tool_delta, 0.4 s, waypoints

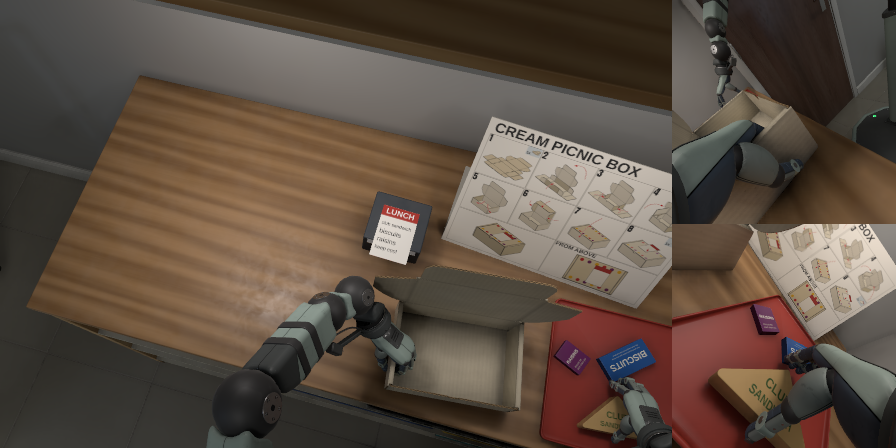R 528 1065 48, -1 100 0, 19 0 98, 81, tips 12 -11 103, 18 90 104, 3 90 105, -11 90 102. L 107 1070 129, -5 96 -29, -91 8 42, 4, tips 18 -32 104, 18 -49 105, 4 -48 104, -10 -52 101. Base. Camera 1952, 0 93 37, 100 0 0

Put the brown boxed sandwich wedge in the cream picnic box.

R500499504500500500500t500502501i500498501m500498500r500498500 L501499500500500501496t495492497i500507498m500500500r500500501 B500500500
